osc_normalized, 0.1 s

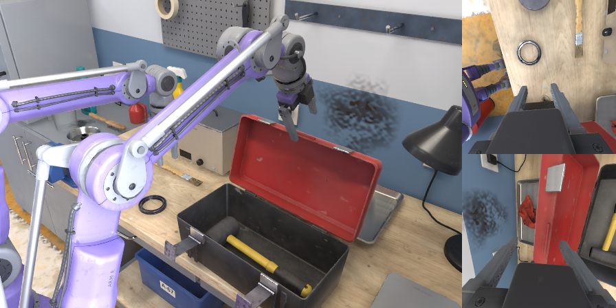R 589 -246 361, 50 -3 -86, -86 5 -50, 80. L 447 107 193, 0 0 -100, 100 -6 0, 44. Camera -179 -621 767, 68 53 -51, 62 -79 0

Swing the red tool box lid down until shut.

[0.021, 0.000, -0.035, 0.000, 0.000, 0.000, -1.00, 0.000, 0.000, 0.000, 0.000, 0.000, 0.000, -0.09]
